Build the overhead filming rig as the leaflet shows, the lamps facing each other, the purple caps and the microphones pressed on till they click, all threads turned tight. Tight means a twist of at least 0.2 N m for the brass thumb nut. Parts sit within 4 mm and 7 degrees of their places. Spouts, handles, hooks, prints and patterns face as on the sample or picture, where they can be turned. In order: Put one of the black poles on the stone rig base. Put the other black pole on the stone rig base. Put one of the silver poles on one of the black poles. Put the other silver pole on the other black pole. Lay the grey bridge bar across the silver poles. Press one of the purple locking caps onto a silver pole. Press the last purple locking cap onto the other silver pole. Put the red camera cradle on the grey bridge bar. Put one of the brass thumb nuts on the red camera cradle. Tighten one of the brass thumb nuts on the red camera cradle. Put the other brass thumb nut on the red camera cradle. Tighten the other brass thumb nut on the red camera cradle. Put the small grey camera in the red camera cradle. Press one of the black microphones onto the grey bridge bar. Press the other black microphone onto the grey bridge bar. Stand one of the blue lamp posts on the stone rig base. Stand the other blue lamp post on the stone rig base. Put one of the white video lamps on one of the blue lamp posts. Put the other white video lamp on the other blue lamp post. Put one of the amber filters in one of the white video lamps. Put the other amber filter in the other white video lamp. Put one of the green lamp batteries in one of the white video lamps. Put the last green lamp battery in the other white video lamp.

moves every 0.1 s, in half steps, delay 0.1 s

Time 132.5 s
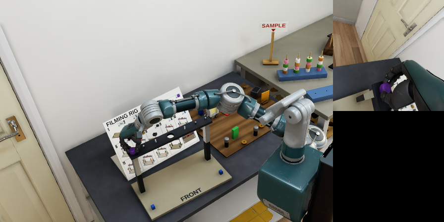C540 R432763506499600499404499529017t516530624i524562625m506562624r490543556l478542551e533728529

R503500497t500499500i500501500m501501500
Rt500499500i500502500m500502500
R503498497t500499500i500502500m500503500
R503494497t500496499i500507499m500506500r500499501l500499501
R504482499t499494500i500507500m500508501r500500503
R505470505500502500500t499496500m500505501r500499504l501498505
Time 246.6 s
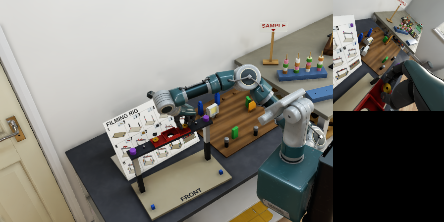C540 R486761534498600500573501569021t515528624i523563625m506565626r490543556l478541551e549707531

R501500498500420500500t500496500i500505500m500505500r500499502l500499502e547470518
R503498497500400500500t500496500r500500504l501498505
R503500497500388500500i500504500r500499504l500499504
R502500500500384500500r500498506
R502500500500384500500r500498505l500500502
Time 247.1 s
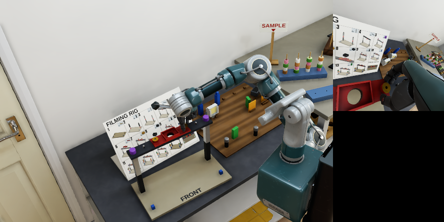C540 R486761534499600499510501599031t515524624i524569625m506570626r490542560l478540555e561703540

R501500498500384500500r500500503
R503500497500384500500r500500502e579544582
R501500498500384500500r500500502l500500502
R501500498500384500500
R500502500500388500500e546576563
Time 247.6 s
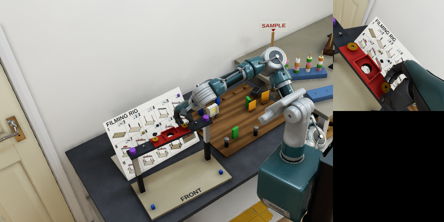C540 R487761534500600500421500561032t515523624i524570625m506571626r490541565l478540557e580711559

R500502500500392500500l501500501e530568546
R500500500498396500500e510562535
R500500498498398500500
R498500500500396500500l500499501
R498500499500390500500
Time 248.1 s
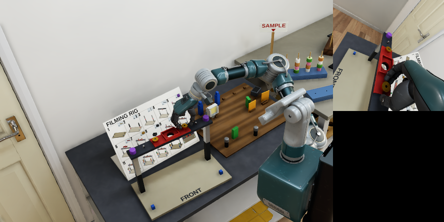C540 R487761535500600500404500473032t515523624i524570625m506571626r490541566l479540559e585728571

R498500499500386498500e424552493
R499500496500384500500
R499500496500382500500
R499500496502382500500e397512448
R499500496502396500500
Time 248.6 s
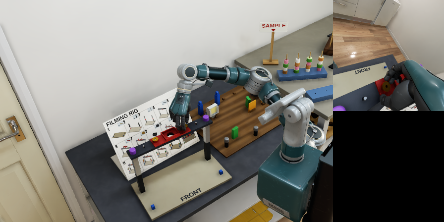C540 R487761535499600500468500405032t515523624i524570625m506571626r490541566l479539560e567740568

R499498496502416500500
R501500498502448500500
hold
R502500500502496500500
hold
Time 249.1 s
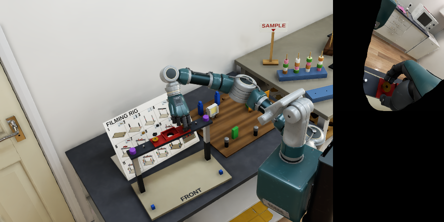C540 R486761535499600500528501404032t515523624i524570625m506571626r490541566l479539560e552741559

R499498496
hold
Rt500504500i500498500m500495499
R501502496i500497500m500494499
R501502494500502500500t500504501i500497501m500494500
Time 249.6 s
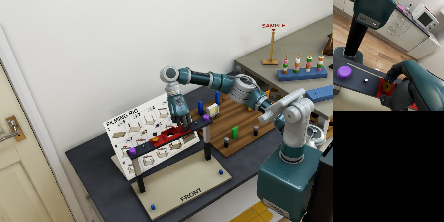C540 R486761535499600501528501404031t515524624i524570625m506570626r490541566l479539560e551740558

R501502494500508498500t500504500i500497500m500496500
R501500496500522498500t500504500i500496500e519498512
R501502498500546500500t500503499i500499500
R502500500500572502500t501508498i500497500m500496499r500500498l500501498
R504500499500596502500t502510497i500497499m500495498r500500497l501500497e584496552
